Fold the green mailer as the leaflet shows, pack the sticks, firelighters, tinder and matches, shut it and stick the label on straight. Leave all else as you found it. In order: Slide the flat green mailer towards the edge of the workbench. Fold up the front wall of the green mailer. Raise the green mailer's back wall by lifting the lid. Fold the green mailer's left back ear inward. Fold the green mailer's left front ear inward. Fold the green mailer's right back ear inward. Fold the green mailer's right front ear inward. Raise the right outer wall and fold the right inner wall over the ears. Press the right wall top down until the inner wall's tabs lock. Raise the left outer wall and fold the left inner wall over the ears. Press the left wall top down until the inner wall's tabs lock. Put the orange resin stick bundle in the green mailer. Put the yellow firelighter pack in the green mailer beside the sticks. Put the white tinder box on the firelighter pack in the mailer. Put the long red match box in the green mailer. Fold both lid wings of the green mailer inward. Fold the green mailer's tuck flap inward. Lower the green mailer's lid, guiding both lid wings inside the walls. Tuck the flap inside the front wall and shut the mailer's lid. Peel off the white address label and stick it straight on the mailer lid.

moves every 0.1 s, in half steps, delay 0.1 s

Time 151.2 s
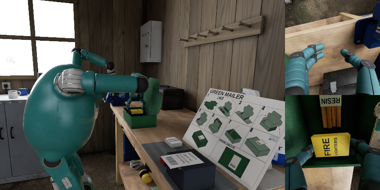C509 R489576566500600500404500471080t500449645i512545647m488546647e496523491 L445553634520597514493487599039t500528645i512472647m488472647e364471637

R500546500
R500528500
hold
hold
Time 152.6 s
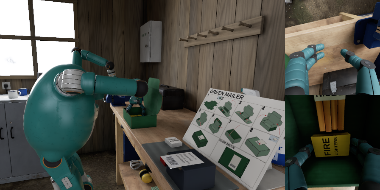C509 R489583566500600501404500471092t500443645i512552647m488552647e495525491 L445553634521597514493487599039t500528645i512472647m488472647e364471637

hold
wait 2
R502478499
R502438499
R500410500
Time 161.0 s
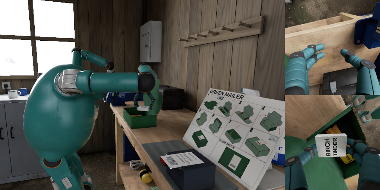C509 R500559537500600500401500516065t500456645i512538646m488538647e502514467 L445553634520597514493487599039t500528645i512472647m488472647e364471637

R459504604502452499500
R464508594502454499500
R469514580502460499500
R480530553502474499500
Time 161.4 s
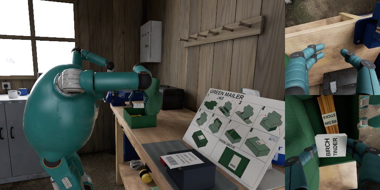C509 R491560559500600500402500480065t500456645i512538646m488538647e497514488 L445553634520597514493487599039t500528645i512472647m488472647e364471637

R490546527502488499500
R497558509
R501562502
R500552500500500500500e499522498
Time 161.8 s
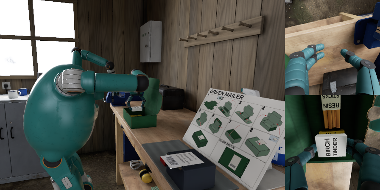C509 R489569565500600501404500471065t500456645i512538646m488538647e496519491 L445553634520597514493487599039t500528645i512472647m488472647e364471637

R500536500
R500518500
hold
hold
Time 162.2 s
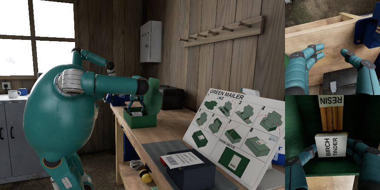C509 R489578565500600501404500471065t500456645i512538646m488538647e496523490 L445553634521597514493487599039t500528645i512472647m488472647e364471637

hold
Rt500505500i500496500m500496500
Rt500501500i500499500m500499500
Rt500498500i500502500m500502500
Rt500497500i500503500m500503500
Rt500496500i500504500m500504500
Rt500493500i500509500m500510500
Rt500486500i500517500m500517500
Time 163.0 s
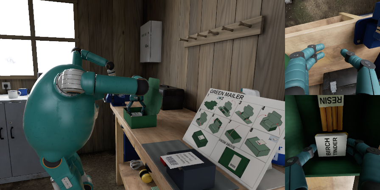C509 R489578565500600501404500471075t500451645i512543647m488543647e496523490 L445553634521597514493487599039t500528645i512472647m488472647e364471637

Rt500479500i500523500m500523500
Rt500480501i500524500m500521500
Rt500486500m500515500
Rm500509499
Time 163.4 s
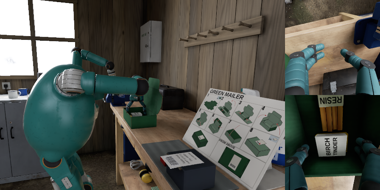C509 R489578565500600501404500471122t500430647i512569647m488568647e496523490 L445553634521597514493487599039t500528645i512472647m488472647e364471637

Rt500495498i500504499m500505499
Ri500505499m500505499
Rt500494497i500506498m500506498
Rt500493497i500506498m500506498
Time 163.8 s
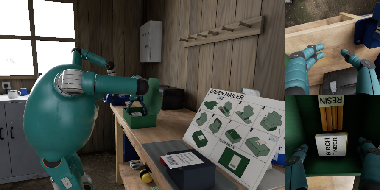C509 R489577565501600501404501471123t500430647i512570648m488570648e496523490 L445553634521597514493487599039t500528645i512472647m488472647e364471637

Rt500492497i500506498m500507498
Rt500492497i500507497
Rt500491497m500508497
R500478500i500508497
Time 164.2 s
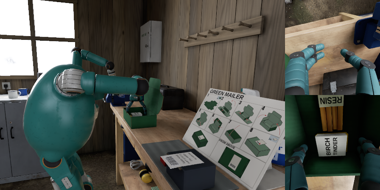C509 R489577565500600501404501471124t500429646i512570648m488570648e496523490 L445553634520597514493487599039t500528645i512472647m488472647e364471637

R500438500t500491496i500508496m500509496
R499412498500502500500i500509496
R497412491501504502500i500509496m500509496
R496428468502518506500m500509496
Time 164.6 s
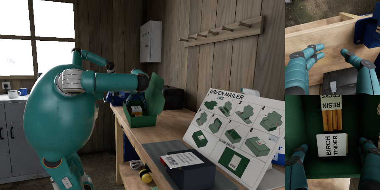C509 R489562564500600501404500473125t500430646i512572647m488571648e497515490 L445553634521597514493487599039t500528645i512472647m488472647e364471637

R491450435506540511500m500509496
R485468410509558516500t500491497i500509497
R482478394510566518500e522510375
R481480386511570520500t500491497i500509496m500510495
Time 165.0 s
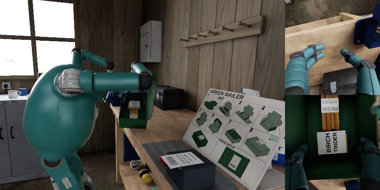C509 R486553546492599510401491511126t500429646i512573647m488572647e502515469 L445553634521597514493487599039t500528645i512472647m488472647e364471637

R481480384511572522500
R479480385511572522500
R479480385511572520500
R479480385509572520500m500507497
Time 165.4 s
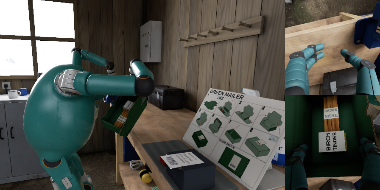C509 R482549521487596526424474559126t500429646i512574646m488574646e498517435 L445553634521597514493488599039t500528645i512472647m488472647e364471637

R479480385509572522500
R488482388509570520500i500506497m500506497
R502488392503566516500i500506498m500506498
R521498396498562513500
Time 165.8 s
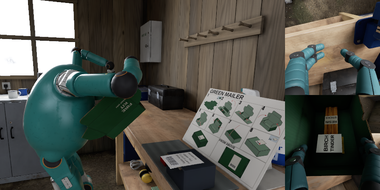C509 R479546496491592538468461586126t500428646i512574646m488574646e476509401 L445553634521597514493487599039t500528645i512472647m488472647e364471637

R541508402493558511500t500492496i500506498
R559514405489556510500
R566516407484554509500t500492496i500506497
R568516406484554509500m500506498
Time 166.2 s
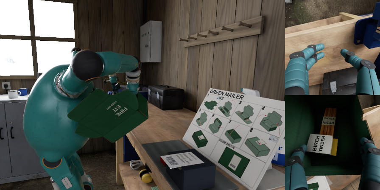C509 R489548477499594535506465594126t500428646i512574647m488574646e457496391 L445553634521597514493487599039t500528645i512472647m488472647e364471637

R568518406484554509500t500492497i500505497
R566518407484552509500t500493498m500504498
R567518408484552509500t500499500i500504498m500500499
R567522408484554508500t500503501i500497501m500496501
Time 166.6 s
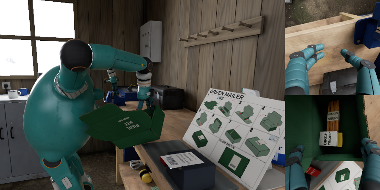C509 R506552454504598522550479584126t500421643i512578644m488578645e450489390 L445553634521597514493487599039t500528645i512472647m488472647e364471637

R567522408484554508500t500505502i500495502m500495502
R567520408484554509500m500495502
R567520408485554507500m500496502
R567520410485554507500i500499501m500498501e535538505
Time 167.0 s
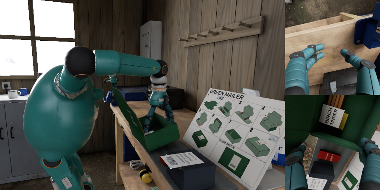C509 R519556435504599510578490562126t500425645i512574646m488573646e453494389 L445553634521597514493487599039t500528645i512472647m488472647e364471637

R567520410484552508500i500499501
R558516426485544507500m500501500
R531510460493524504500
hold
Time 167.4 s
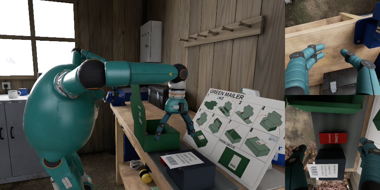C509 R532560417500600500595500530126t500426645i512573647m488573647e462504391 L446553634520597514493487599039t500528645i512472647m488472647e364471637

R501498502497500499500
hold
hold
R500500500
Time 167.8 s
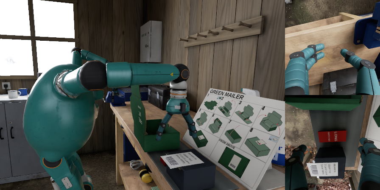C509 R532560417500600499596500530126t500426645i512573647m488573647e462504392 L445553634521597514493487599039t500528645i512472647m488472647e364471637

R500502500t500499500i500501500m500501500
R501526497
R504556494
R504572494
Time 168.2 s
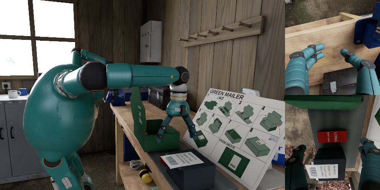C509 R532564417500600499595500530126t500425645i512574647m488575647e462504392 L445553634521597514493487599039t500528645i512472647m488472647e364471637

R501574497
R500566500
R498554501
R500532500
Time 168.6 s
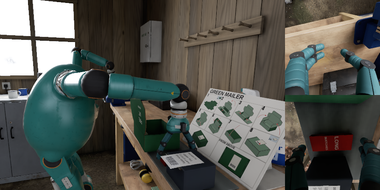C509 R533579416500600499595500530126t500425645i512574647m488575647e463510391 L445553634521597514493487599039t500528645i512472647m488472647e364471637

R500512500
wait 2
Rt500503500i500497500m500497500
Rt500505500i500495500m500494500
Rt500505500
Rt500504500i500496500m500496500
